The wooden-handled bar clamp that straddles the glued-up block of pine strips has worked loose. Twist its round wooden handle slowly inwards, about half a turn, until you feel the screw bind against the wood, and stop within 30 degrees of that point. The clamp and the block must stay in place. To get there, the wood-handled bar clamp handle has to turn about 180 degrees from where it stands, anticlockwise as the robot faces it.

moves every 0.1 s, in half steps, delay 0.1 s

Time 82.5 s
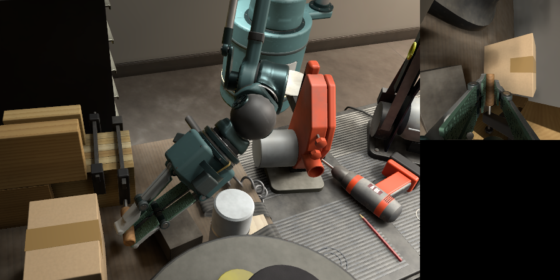C543 R478668366430558459442420487022e552508492

hold
R498500501499500498500
R498500501500500491500
R498500501503500483500
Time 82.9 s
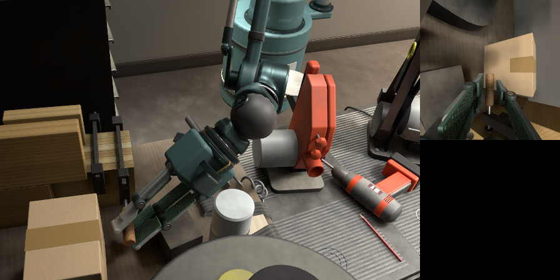C543 R478668366430559460441420487034e552508493

R499498498507500475500
R498498501508500468500
R497498499506500464500
R497498499506498464500
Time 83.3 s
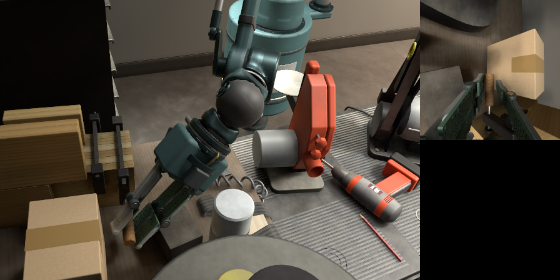C543 R477667366441572463428433484034e550504498

R499498498508498464500
R498500501508500464500
R497500499506500464500
R497500499506498464500
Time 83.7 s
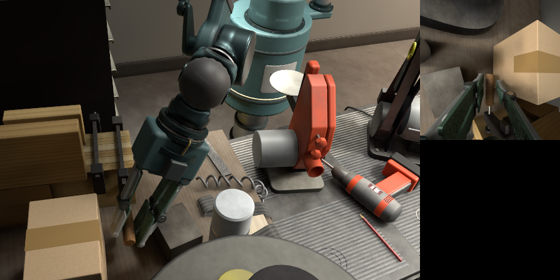C543 R477667366463587468412456481034e544502503

R496500500505498463500
R497500499506500464500
R498500501504500479500
hold
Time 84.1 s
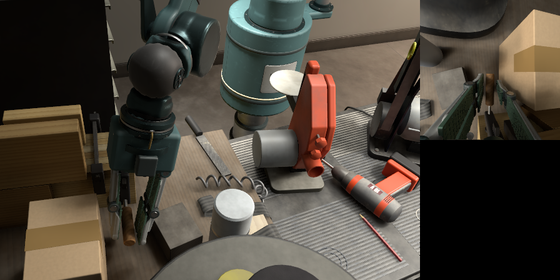C543 R477667366488595473404482479034e537504503

hold
hold
R500500500500500500466
hold
hold
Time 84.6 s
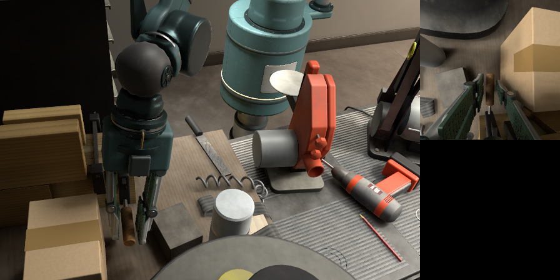C543 R476667366491596473403485479034e536504503

hold
hold
hold
hold
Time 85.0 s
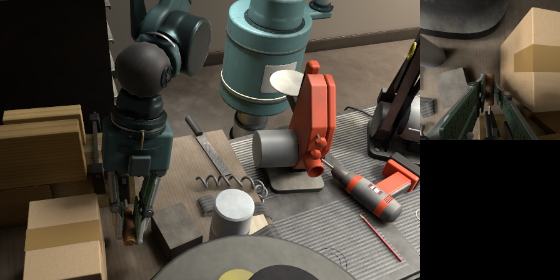C543 R476667366491596473404485479020e536504503

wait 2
R500502500
R500504500499500503500
R500504500498500514500
R503504501493500529500
R503504501494500536500
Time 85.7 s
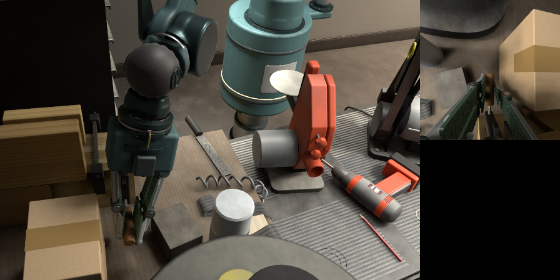C543 R477667366483594471405476479020e538504503

R503504501493500534500
R503504501494500531500
R503502501494500531500
R503504501494500531500
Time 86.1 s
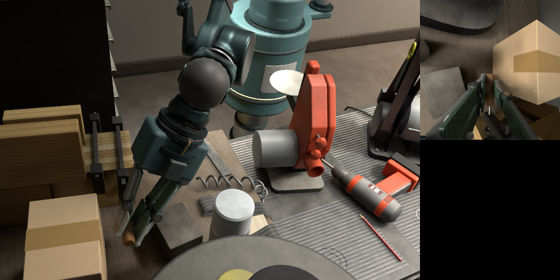C543 R477667366457583465416449482020e545502503

R503504501494500531500
R503504501494500531500
R503504501493500529500
R503502501495500524500
